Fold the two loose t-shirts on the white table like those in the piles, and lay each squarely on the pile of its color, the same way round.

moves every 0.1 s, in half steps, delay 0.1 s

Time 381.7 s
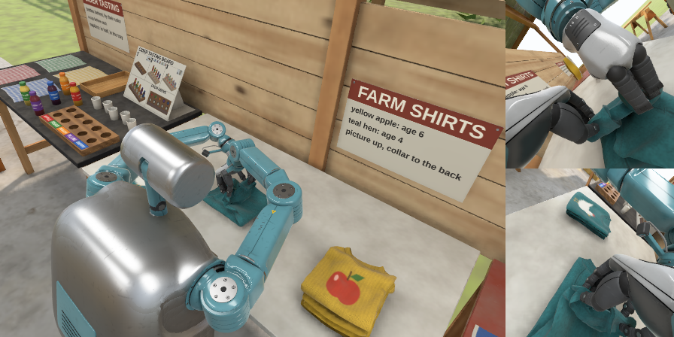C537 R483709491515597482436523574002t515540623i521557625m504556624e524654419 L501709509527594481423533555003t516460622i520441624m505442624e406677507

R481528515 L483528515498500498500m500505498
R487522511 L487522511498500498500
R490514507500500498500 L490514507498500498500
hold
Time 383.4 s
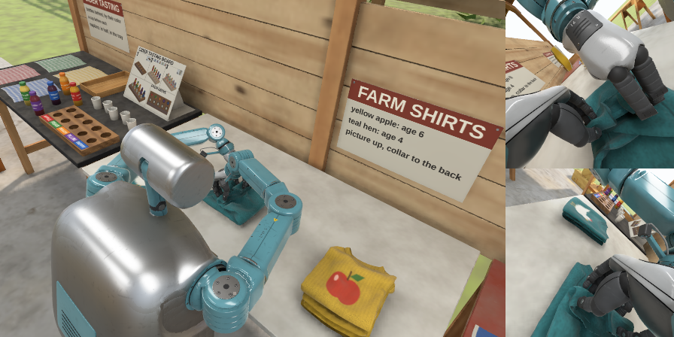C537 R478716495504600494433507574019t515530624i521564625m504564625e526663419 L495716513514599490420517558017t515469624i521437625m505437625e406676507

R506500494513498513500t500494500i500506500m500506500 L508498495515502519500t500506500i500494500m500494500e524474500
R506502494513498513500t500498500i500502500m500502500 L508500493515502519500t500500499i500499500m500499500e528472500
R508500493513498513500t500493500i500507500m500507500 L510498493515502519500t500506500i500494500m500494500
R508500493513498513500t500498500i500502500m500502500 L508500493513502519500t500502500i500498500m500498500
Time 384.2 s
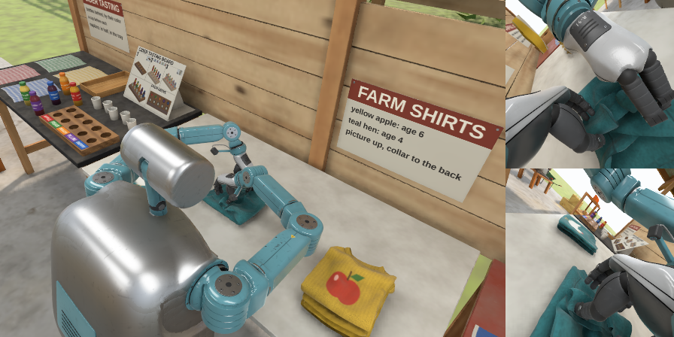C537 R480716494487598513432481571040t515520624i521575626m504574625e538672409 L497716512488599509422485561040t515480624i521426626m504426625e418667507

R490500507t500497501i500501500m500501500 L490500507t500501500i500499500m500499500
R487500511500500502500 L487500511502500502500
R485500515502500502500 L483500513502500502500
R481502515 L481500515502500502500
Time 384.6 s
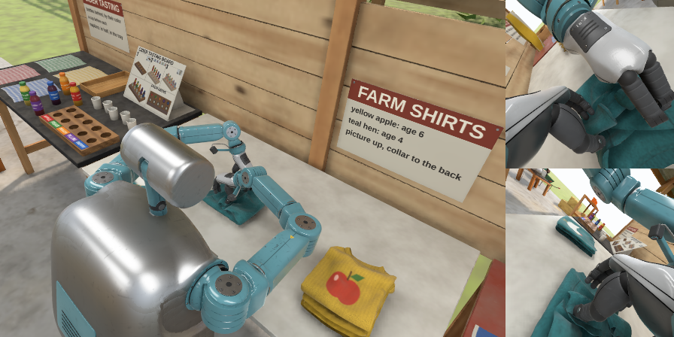C537 R478716496484598515432478570046t515516625i521576626m504576625e538673410 L495716513485598512423481561044t515483624i521424626m504423625e417667507

R479502517502500502500e481496517 L479500517502500502500
R477502522t500500499 L475500520502500504500
R475500522t500501499 L475500522
R475500522502500502500m500501500 L475500522t500501500i500499500
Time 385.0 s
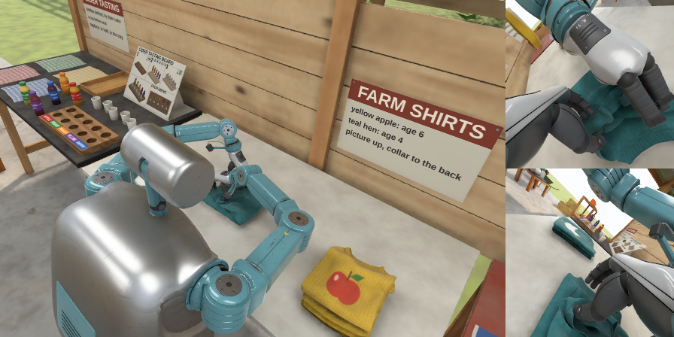C537 R474716499483597516433477570046t515515625i521577626m504576625e533673413 L491716517484598513423479560044t515483624i521424626m504423625e414666508

R475500522 L473500522502500502500
R475502522 L473502522
R475500522502500500500 L477500520502500502500e486490503
R477500520502500502500 L477500518500500504500
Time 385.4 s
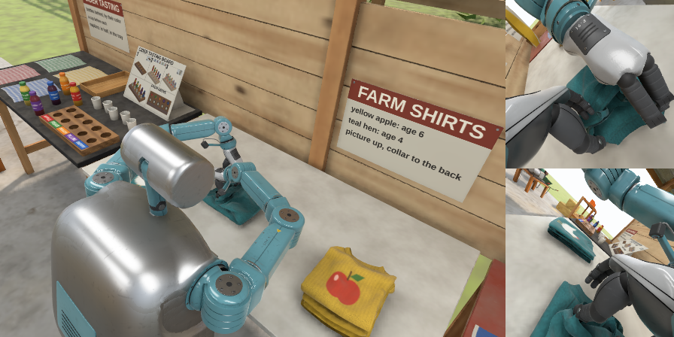C537 R468716504482597517433476570046t515516624i521577626m504577626e527674417 L485716521483597514423477560045t515483624i521423626m504423625e411666508

R477500520 L479498517
R475500520 L477498520
R477498520 L479496517
R481496517 L483494515
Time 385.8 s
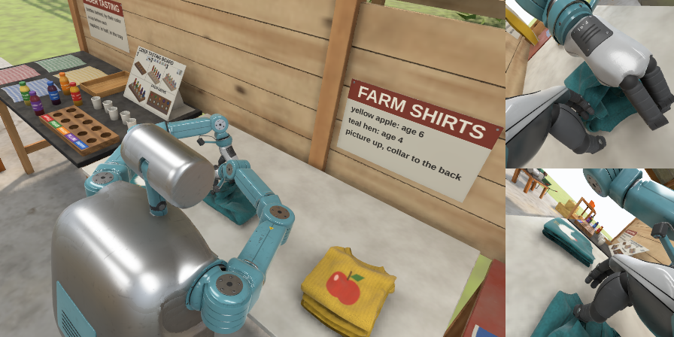C537 R463716509482597518433475570046t515516624i521577626m504577626e521674420 L480715526481597514424476560045t515483624i521423626m504423625e408665509

R487490511500500498500 L489486511500500498500
R490482507498500496500 L490478507498500496500
R494472506498500496500 L492472505496500494500
R496468504498500496500 L494470504496500494500
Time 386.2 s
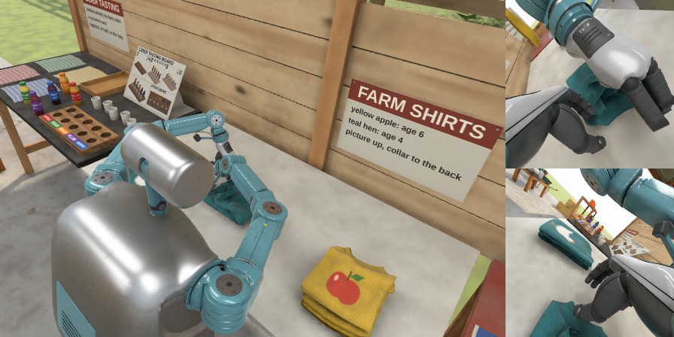C537 R460713511483597517433476570046t515516624i521577626m504577626e516673422 L477712528483598513423478560045t515483624i521423626m504423625e406664509

R498470504498500496500 L498472504496500494500
R498474502496500496500 L498478502
R498486502 L498488502498500498500
hold
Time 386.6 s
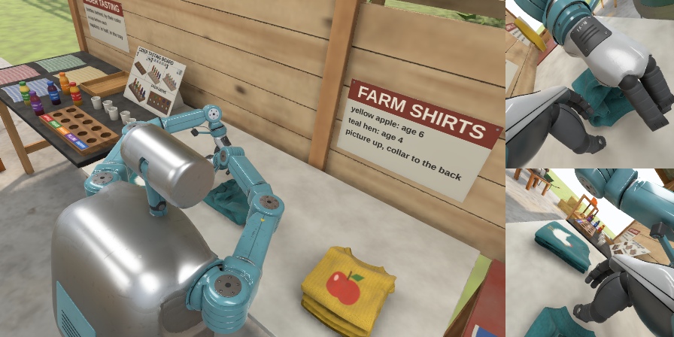C537 R460707512486598514432480570046t515516624i521577626m504577626e513668424 L477707528486598511423482561045t515483624i521423626m504423625e405663509

R500500500
hold
R500498498502502500500 L500500498
R505498488502508502500e530490492 L504500496
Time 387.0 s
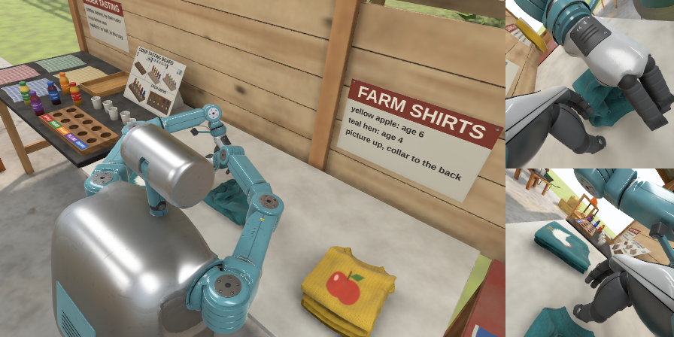C537 R460707512486598514432480571046t515516624i521577626m504577626e513668424 L477706528487599510423483561045t515483624i521423626m504423625e405663509

R512496473502512502500 L507500491
R517492459502514502500 L513500487
R519490451502516502500 L513500485
R520490445502516502500 L515500483
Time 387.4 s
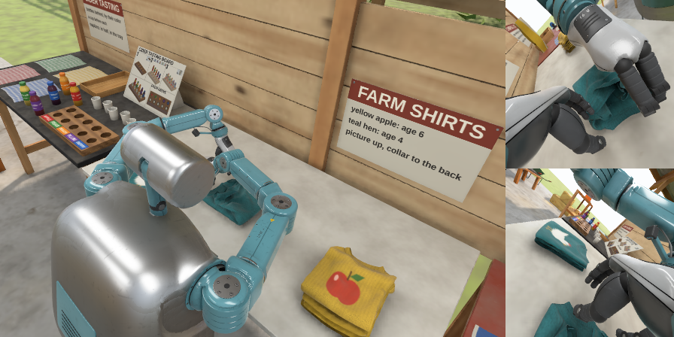C537 R462706505486597518439478576046t515516624i521577626m504577626e522665420 L479706526486599511423483561045t515483624i521423626m504423625e405663509

R524490440502514502500 L517500481
R528490438502514504500e559474458 L517500481
R530490440502516504500 L517500481
R534492444500516502500 L517500481
